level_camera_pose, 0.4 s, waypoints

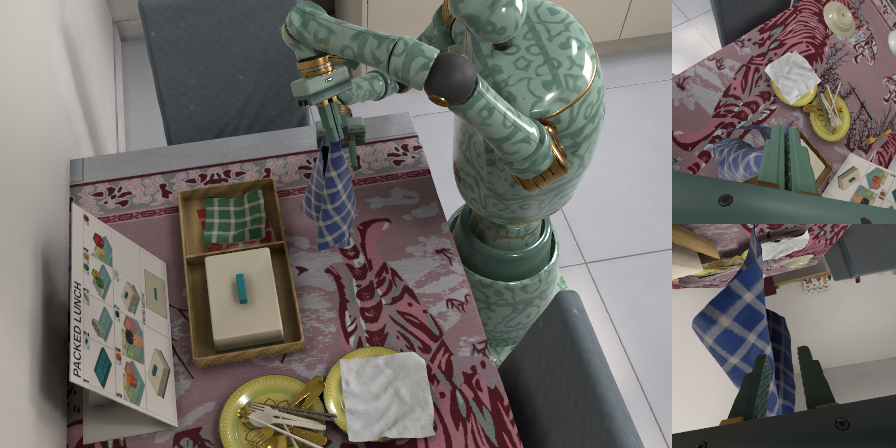R 4 1413 1264, 13 8 -99, 99 0 13, 28. L -17 1173 1128, 25 80 -55, -69 -25 -68, 2. Base. Camera 1629, -1 79 61, 100 1 0
R501853566513508401599500513028 L496793532525580445431475432002 B500500500

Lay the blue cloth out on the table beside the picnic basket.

R502853565510506401599500510028 L496793532534580450444475421000
